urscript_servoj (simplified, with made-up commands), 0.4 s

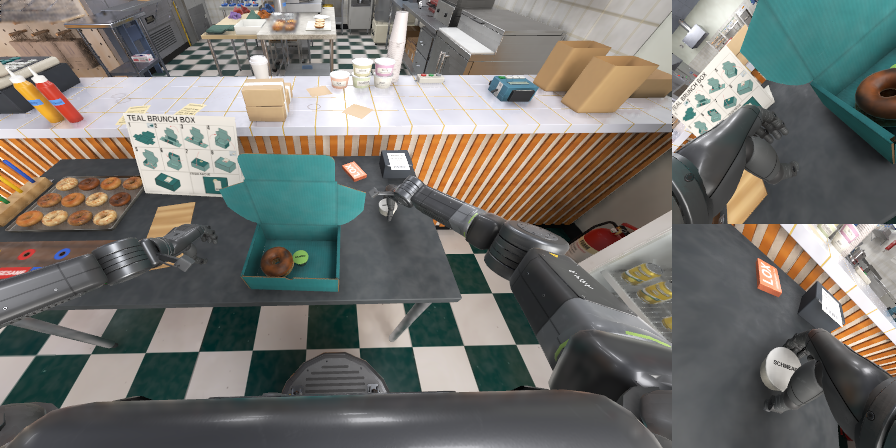R joints 60 26 -77 55 38 -42 49, 653 -214 21, 5 0 -100, 100 -5 5, 84, tips 15 -3 125, 21 96 126, 4 96 125, -12 98 122, -27 95 107. L joints 43 83 -74 116 28 -29 58, 420 360 105, 17 -3 -98, -97 17 -17, 45, tips 15 -17 124, 21 -77 125, 4 -77 125, -13 -77 122, -27 -80 110. Torso joints 370. Base. Head -1 51. Camera 69 0 656, 62 -1 -78, -2 -100 0
right: servoj([1.0498, 0.4503, -1.3526, 0.9539, 0.6697, -0.7372, 0.8490])
right: rq_move(33)
right: set_thumb([0.015, -0.003, 0.125])
right: set_index([0.021, 0.096, 0.126])
right: set_middle([0.004, 0.096, 0.125])
right: set_ring([-0.012, 0.098, 0.122])
right: set_little([-0.027, 0.095, 0.107])
left: servoj([0.7539, 1.4423, -1.2840, 2.0216, 0.4873, -0.4984, 1.0078])
left: rq_move(134)
left: set_thumb([0.015, -0.017, 0.124])
left: set_index([0.021, -0.077, 0.125])
left: set_middle([0.004, -0.077, 0.125])
left: set_ring([-0.013, -0.077, 0.122])
left: set_little([-0.027, -0.080, 0.110])
set_torso([0.370])
set_base([0.000, 0.000, 0.0000])
set_head([-0.0212, 0.8934])

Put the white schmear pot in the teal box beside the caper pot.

right: rq_move(64)
right: set_thumb([0.015, 0.003, 0.125])
right: set_index([0.021, 0.091, 0.126])
right: set_middle([0.004, 0.088, 0.125])
right: set_ring([-0.012, 0.091, 0.122])
right: set_little([-0.027, 0.086, 0.110])
left: set_thumb([0.015, -0.016, 0.124])
left: set_index([0.021, -0.076, 0.125])
left: set_middle([0.004, -0.078, 0.125])
set_head([-0.0191, 0.8933])
